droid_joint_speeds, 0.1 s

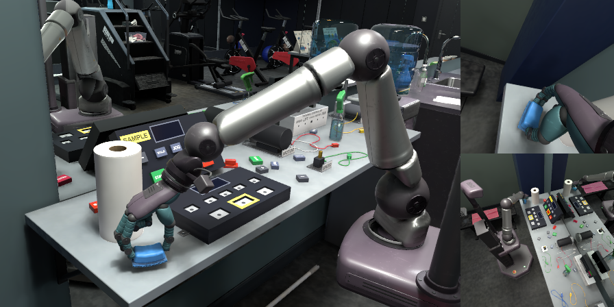R joints -45 27 2 91 4 25 -8, 446 435 42, 0 -1 -100, 63 77 -1, 53, tips 15 13 125, 24 81 126, 6 81 125, -10 41 60, -21 40 54. Torso joints 476. Base. Camera -30 942 514, 48 -80 -36, -85 -53 5

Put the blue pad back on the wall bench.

[-0.02, 0.04, -0.01, 0.04, 0.00, -0.08, 0.00, 0.46, 0.004, -0.018, 0.000, 0.002, 0.024, 0.001, 0.000, 0.018, 0.000, 0.000, 0.000, 0.000, 0.000, 0.000, 0.000, 0.000, 0.000, 0.000, 0.00]
